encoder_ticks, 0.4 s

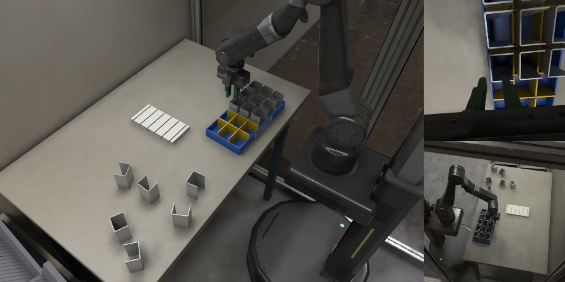R joints -9 30 102 0 48 102, 471 -1 109, 0 0 -100, -100 6 0, 24. Torso joints 484. Base. Camera -22 839 960, 38 -54 -75, -82 -57 0
1945,2389,3211,2049,2590,3212,24,484,0,0,2048

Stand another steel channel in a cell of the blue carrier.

1762,2364,3216,2053,2610,3352,24,484,0,0,2048
